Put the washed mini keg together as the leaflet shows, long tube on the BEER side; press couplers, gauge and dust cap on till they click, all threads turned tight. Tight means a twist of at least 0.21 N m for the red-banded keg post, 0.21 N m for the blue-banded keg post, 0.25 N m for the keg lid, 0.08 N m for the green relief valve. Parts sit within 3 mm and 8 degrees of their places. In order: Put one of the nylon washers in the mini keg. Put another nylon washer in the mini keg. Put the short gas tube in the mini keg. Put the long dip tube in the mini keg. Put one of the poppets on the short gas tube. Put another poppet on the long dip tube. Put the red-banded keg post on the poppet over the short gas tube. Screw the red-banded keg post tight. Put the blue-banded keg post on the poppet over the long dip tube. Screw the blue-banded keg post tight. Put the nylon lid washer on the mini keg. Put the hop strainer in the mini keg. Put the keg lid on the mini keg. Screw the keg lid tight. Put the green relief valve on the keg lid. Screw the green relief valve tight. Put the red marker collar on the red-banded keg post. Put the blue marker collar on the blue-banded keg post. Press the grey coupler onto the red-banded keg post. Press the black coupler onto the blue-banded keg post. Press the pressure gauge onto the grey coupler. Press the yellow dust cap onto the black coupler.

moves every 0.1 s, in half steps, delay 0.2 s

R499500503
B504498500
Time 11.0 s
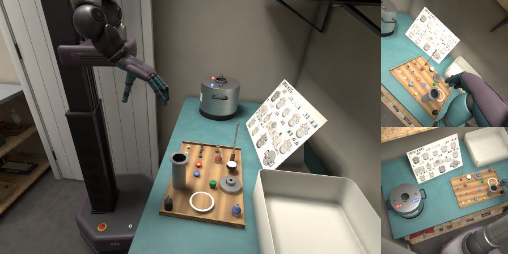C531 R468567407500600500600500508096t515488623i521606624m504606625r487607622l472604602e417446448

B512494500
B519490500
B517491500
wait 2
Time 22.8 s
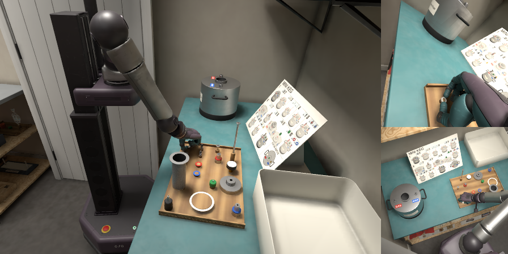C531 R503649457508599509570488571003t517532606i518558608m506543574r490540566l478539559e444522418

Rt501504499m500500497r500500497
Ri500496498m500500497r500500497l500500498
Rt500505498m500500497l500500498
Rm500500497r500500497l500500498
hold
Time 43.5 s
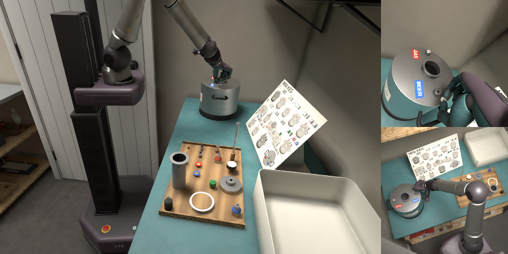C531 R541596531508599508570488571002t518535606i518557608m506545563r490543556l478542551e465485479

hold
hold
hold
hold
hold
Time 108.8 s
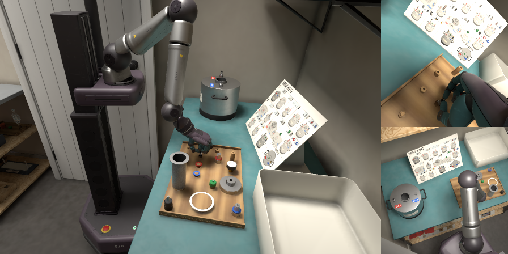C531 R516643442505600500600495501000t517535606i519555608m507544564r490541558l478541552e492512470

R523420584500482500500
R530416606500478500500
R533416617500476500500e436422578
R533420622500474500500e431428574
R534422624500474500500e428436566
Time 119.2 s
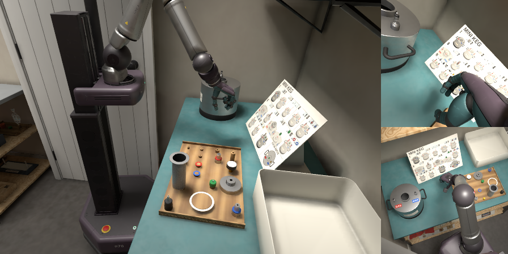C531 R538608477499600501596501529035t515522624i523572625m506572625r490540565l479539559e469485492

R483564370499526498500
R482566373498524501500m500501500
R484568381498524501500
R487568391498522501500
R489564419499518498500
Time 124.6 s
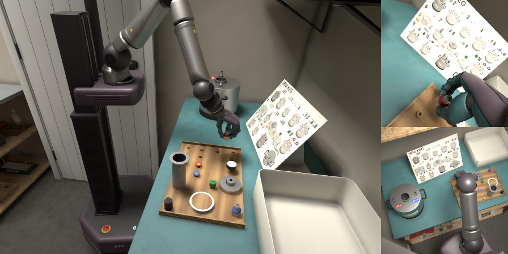C531 R542623452500600500599500514020t515529624i524564625m506565625r490542556l478542551e483497479

R520438631500478500500
R518440632500478500500
R518442632500480500500
R517444634502480499500
R515448635502480499500
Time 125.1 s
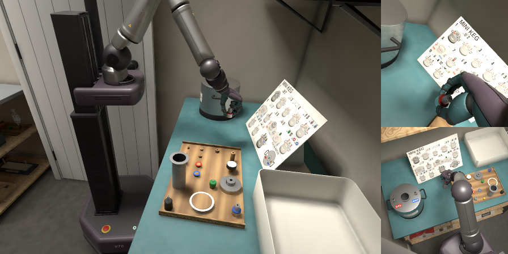C531 R547610478500600500596500528020t515529624i524564625m506565625r490543556l478542551e474488492

R513450636502480499500
R511450637500478500500
R511452637500478500500
R510454638500480500500
R510454638500480500500
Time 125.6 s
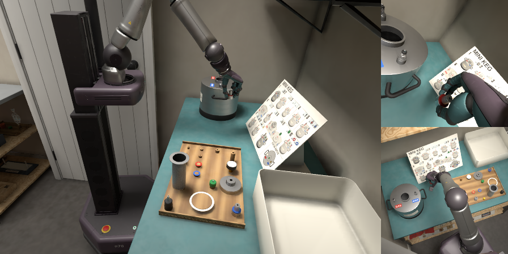C531 R550600505500600500591500541020t515529624i524564625m506565625r490543556l478542551e467484503

R506458640500480500500
R505458638502480499500
R502462640502480499500
R501464638502480499500
R498466641500478500500
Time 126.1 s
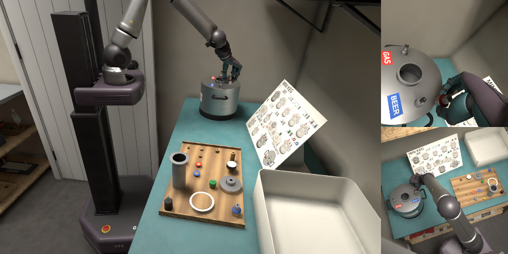C531 R552591533500600500584500554020t515529624i524564625m506565625r490543556l478542551e462483514

R495468640500478500500e492516553
R487474638500480500500e494516547
R480482628500482500500
R472496603502484499500
R472512570502488499500
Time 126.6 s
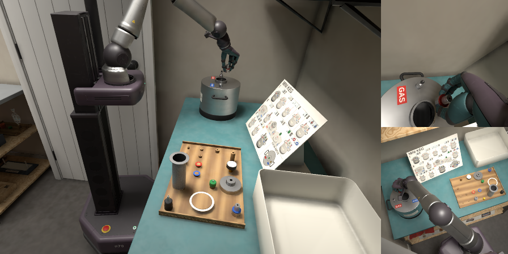C531 R552585561500600500576500566020t515529624i524564625m506565625r490543556l478542551e460486525

R477518536
R486516513
hold
hold
hold
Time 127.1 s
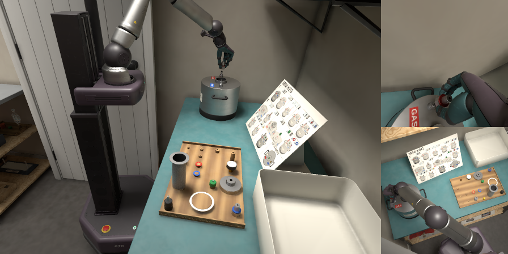C531 R547587575500600500570500571020t515529624i524564625m506565625r490543556l478542551e459488530

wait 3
R497496495
hold
Rt501522492
hold
R498498496
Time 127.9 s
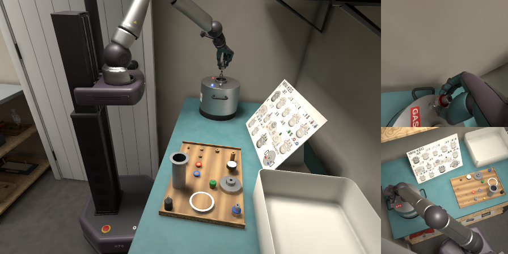C531 R547587575500600500570500571020t515529624i524564625m506565625r490543556l478542551e459488529

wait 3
R498500496499500498500
R498504496
R496508497
R497512499
R497512499
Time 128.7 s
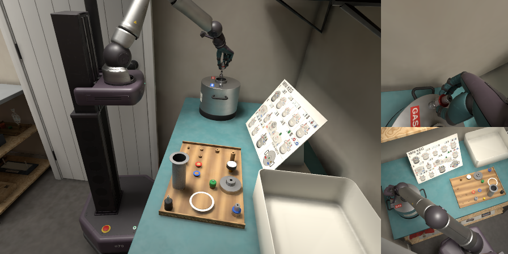C531 R547588575501600500570499571020t515529624i524564625m506565625r490543556l478542551e459488529

R499514498
R498512496
R498512496
R498512496
R497514499
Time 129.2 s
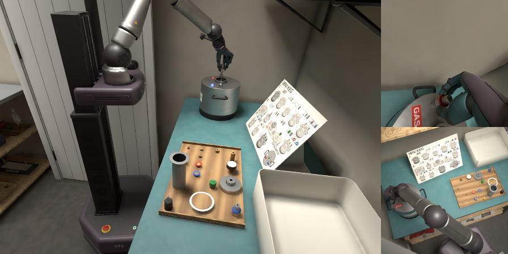C531 R547590575501600500570499571020t515529624i524564625m506565625r490543556l478542551e461488530

R497514499
R497514499
R498512496
R498512496
R498510496
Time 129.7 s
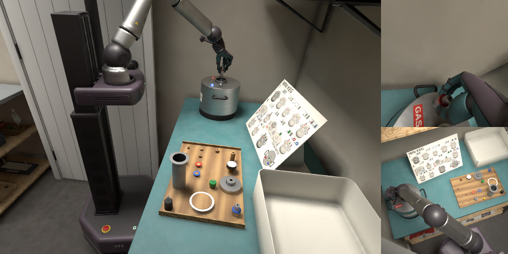C531 R547593575501600500570499571020t515529624i524564625m506565625r490543556l478542551e462489530

R499508498
R499506498t501522493i498487496m500488495
R497506499
R497508499
R496512497
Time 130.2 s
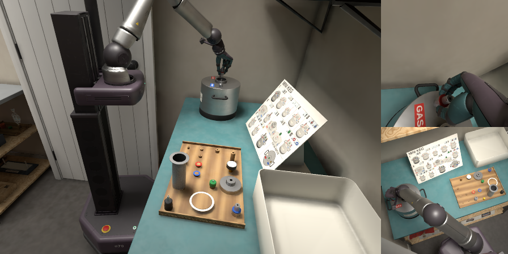C531 R547596575501600500570499571020t515529624i524564625m506565625r490543556l478542551e463490530

R498510496
hold
R498502496
hold
hold
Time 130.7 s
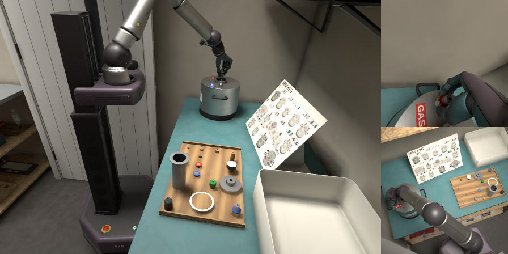C531 R547598575501600500570499571021t515529624i524564625m506565625r490543556l478542551e465491530

Rt501517495i498491497m500491496
Rt500506499i499497499m500497499
Rt500499500i500501500m500501500
Rt500497500i500503500m500503500
Rt500495500i500504500m500505500
Rt500493500i500507500m500507500r500498503l500498504
Rt500495500i500506500m500504500r500499503l500499503
R497498499i500503500r500498507l501498506
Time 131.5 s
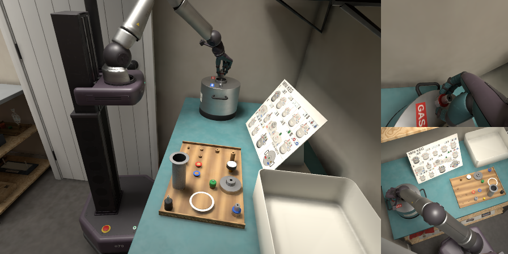C531 R547598575501600500570499571029t515525625i524569626m506570625r490543556l478542551e465491530

Rr500500504l501500503
R500498500i500499500r500500504l500500503
R502496499499498503500t500502500r500499504l500499503
R502496499499494503500t501507499i500497499m500498499r500499502
R502496499499482503500t500501500i500499500m501500500r500499502l501499502
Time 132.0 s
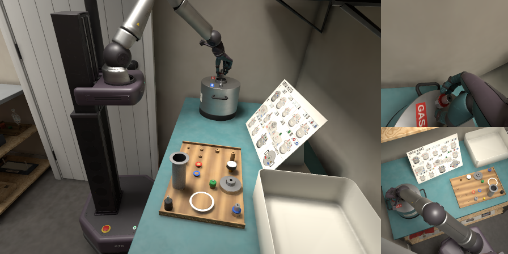C531 R547598575501600500570499571037t515521624i524573626m506573625r490541563l478540557e465491530

R500498500500444500500i500499500m500499500e546512462
R499498498500404500500
R498498496502372499500t500499500m500499500
R498496496503358501500
R498496496503352501500e600586478
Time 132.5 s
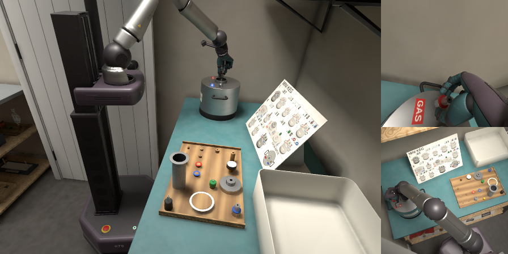C531 R547598575500600498544501590034t515523624i524571625m506571625r490540566l479539560e470493527

R498498496503356501500t500505500i500495500m500496500
R499498494501384502500
R498498492501416502500i500495500m500495500
R497498495501452502500t500499500i500495500m500496500
Ri500497500m500496500
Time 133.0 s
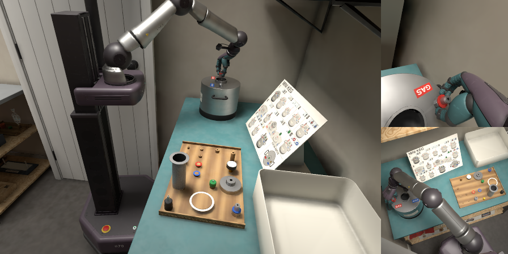C531 R548598576501600500455501589027t515526625i524567625m506568625r490540566l479539560e488508523

Rt500501500i500499500m500501500
Rt500508499i499497499m500498499r500500499l500500499
Rt501513497i499494498m500496498r500500497l500500498
Rt501515496i499492498m500493498l501500497
R497498499500508500500r500500497
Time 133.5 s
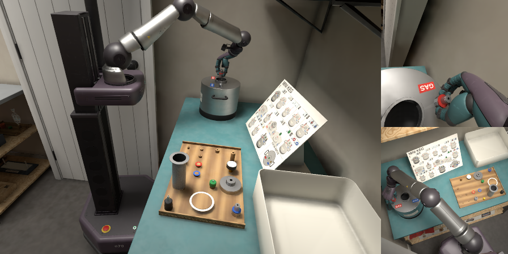C531 R548598575500600500442500581024t515527625i524565626m506566625r490540565l479539559e491513524

R497498499500520500500i499491498m500493498r500500497l501501497
R497498499500548500500
R497498499500584500500r500500497l500500498
R497498499500614500500t502514496i498493498r500501497l500500498e434416488
R496498497499632498500
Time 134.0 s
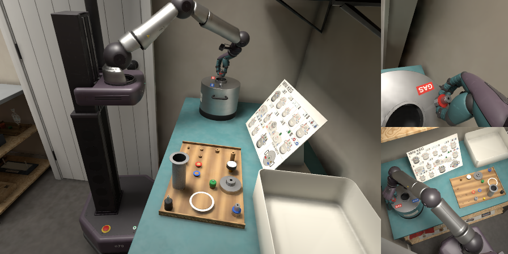C531 R548598575500600500454500589022t514527624i524564626m506564625r490540561l479540555e490511523

R498498496499640498500t503515496m499495498r500501497l500501498
R498498496499642498500
R498498496499638498500
R498500496499628498500r500501499l500501499
R498498496499614498500t503512497i499495498m500496498
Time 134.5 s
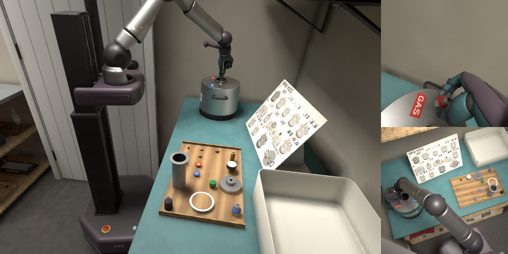C531 R548598575499600499541501591022t514527624i524563625m506563625r490541557l478540552e475495524

R499498498501576497500t501504499i500498499m500498499
R497496499501532497500t500499500i500501500m500501500r500499500l500499501e471504532
R497498499499476498500t500496500i500502500m500502500
R499498498499434498500t500495500i500505500m500504500
R499498498500400500500
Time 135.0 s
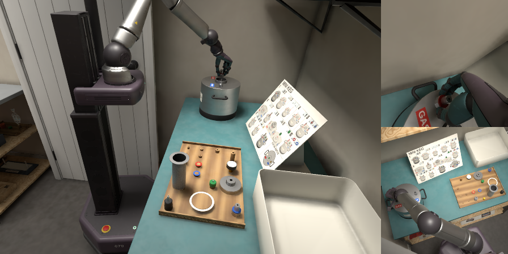C531 R547598575499600500584501554024t514526624i524565625m505565625r490541557l478541552e459492539

R499496498502380499500t500498500e596522413
R500494500502370499500t501500500i500502500m500502500r500499502l501499503
R499494498504364500500r500499506
R499496498503362501500r500500505
R498498496503362501500m501501500r500500503l500500502e591590491
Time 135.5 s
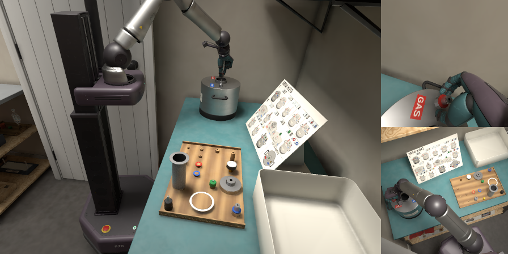C531 R548598575500600498530502595033t514522624i524570625m505569625r490540558l478539554e473494524

R497498495501378502500t500505500i500495500m501496500r500500505l500500505
R496498493501404502500
R496498493501438502500i500495500
R496498495501466502500t500504500i500495500m500496500
Rt500499500i500497500m500496501
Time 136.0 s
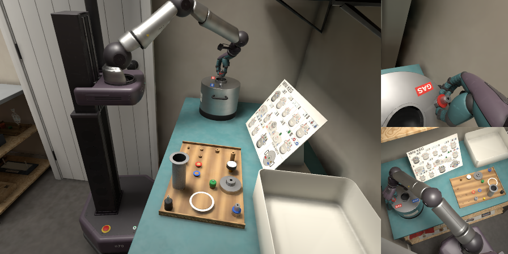C531 R548598575501600500450501587026t515526624i524566625m506566625r490540566l478539560e489509522

R498500496t500501500i500499500m500501500
Rt501506499i499497499m500499499r500501499l500500499
Rt501512497i499495498m500497498r500500497l501500497
Rt501512497i499494498m500495498
Rt500512497i499493498m500494498r500500497l501501497
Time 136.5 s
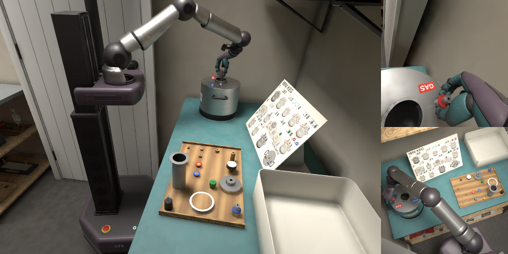C531 R548598575500600500442500581024t515527624i524565626m506566625r490540566l478539559e491513523

R497498499500508500500r500500497l501500497
R497498499500520500500
R497498499500548500500i499493498r500500497l500500498
R497498499500584500500
R497498499499614498500t502512497m499494498r499500497l500500498e435418485
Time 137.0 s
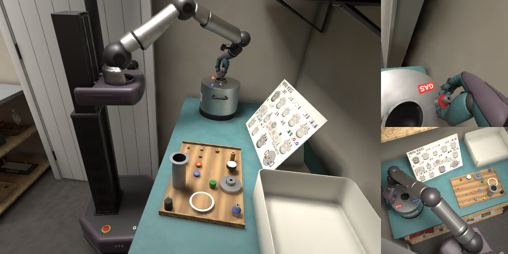C531 R548598575500600500447500585022t515528624i524564625m507565625r491540561l480539555e491512523

R497498499499632498500t502513497l500501498
R499498498499640498500t502514496i498493498r500501498
R499498498501642497500l500501499
R499498498501638497500
R498500496501628497500t503515496r499501499l500501499
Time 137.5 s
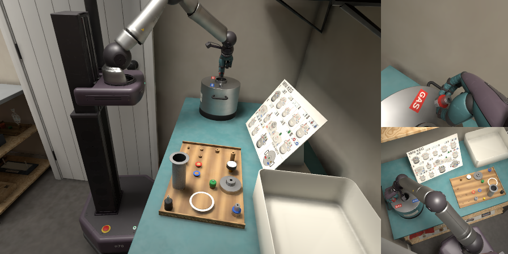C531 R547598575499600499523501597021t514527624i524563625m506564624r490540558l479540552e479498522

R498500496499614498500t503512497i499495499m500496499
R499498498501576497500t501504499i500498499m500498499r500500499
R499498498501532497500t500499500i500501500m500501500r501499501l500499501
R499498498499478498500t500496500i500503500m500503500e527494464
R499498498500434500500t501496500i500504500m500504500
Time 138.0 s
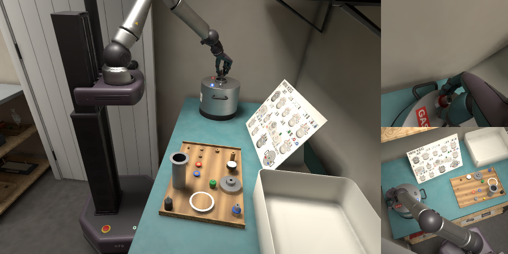C531 R547598575499600500584501554022t513527624i524564625m506565625r490541557l478541551e460492537

R499496498500400500500
R499494498502380499500i500503500r500500501
R498494501502368499500m500502500r500500502l500500502
R497494499504364498500t501500500i500502500r499501505l501498503
R499496498503362501500r499500504l501499505
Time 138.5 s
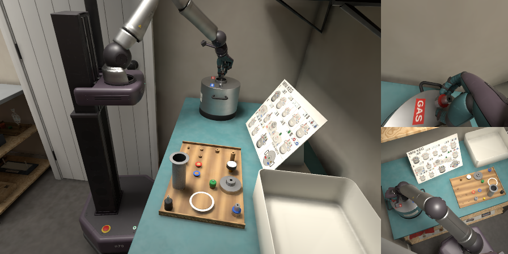C531 R547598575500600498547502588031t514523624i524569625m506569625r491540558l478540552e470492525

R500498496503362501500r500499503
R499498494501378502500t501504501i500496501m501497501r500500504l500500504e580592503
R498500492501404502500
R496498493501438502500t500499500i500495500m500496500e536556514
Ri500493500m500495500
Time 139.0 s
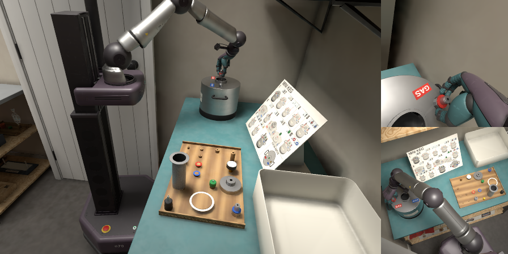C531 R548598576501600500460501592029t515524624i524568626m506569625r490540565l479539559e487506521

Ri500495500m500495500
Ri500499499m500495500
R498500496500498500500t500504499i499496498m500499499
Rt501510499i499494498m500497498r500500498l500500498
Rt501515497i499491498m500495497r500500497l501500497
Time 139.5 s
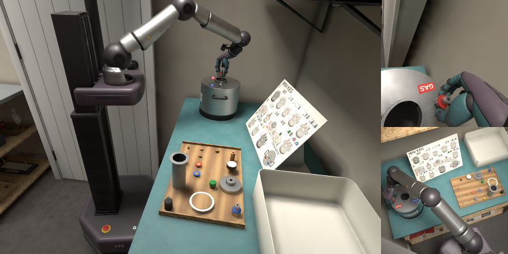C531 R547598576500600500443500582026t515523624i524564626m506564626r490541566l479539560e491512523

R498498496500502500500m500494498
R498498496500514500500t501512497i498490498m500493498r500500497l501501497
R496498497500532500500r500500497
R496498497500566500500l500500498
R496498497500600500500t502512497r500500497l500500498
